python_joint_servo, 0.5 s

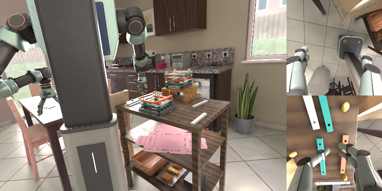R joints 42 8 48 6 -90 -40, 621 -313 58, 0 0 -100, 83 56 0, 22, tips 0 -20 146, 12 19 147, -12 19 147. L joints -29 36 138 31 -102 116, 260 301 100, 0 0 -100, 0 -100 0, 126, tips 0 75 145, 12 -74 147, -12 -74 147. Torso joints 810. Base. Camera -712 -150 385, 96 -12 -26, -14 -99 -9
right.servo_j([0.729, 0.140, 0.838, 0.106, -1.569, -0.694])
right.gripper.move(0.022)
right.move_thumb(0.000, -0.020, 0.146)
right.move_index(0.012, 0.019, 0.147)
right.move_middle(-0.012, 0.019, 0.147)
left.servo_j([-0.508, 0.621, 2.410, 0.546, -1.777, 2.030])
left.gripper.move(0.126)
left.move_thumb(0.000, 0.075, 0.145)
left.move_index(0.012, -0.074, 0.147)
left.move_middle(-0.012, -0.074, 0.147)
torso.move(0.810)
base.move(0.000, 0.000, 0.000)

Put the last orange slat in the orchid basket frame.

right.servo_j([0.711, 0.147, 0.872, 0.115, -1.582, -0.694])
right.move_index(0.012, 0.018, 0.147)
right.move_middle(-0.012, 0.019, 0.146)
left.servo_j([-0.521, 0.614, 2.427, 0.533, -1.780, 2.033])
base.move(0.048, 0.046, -0.048)
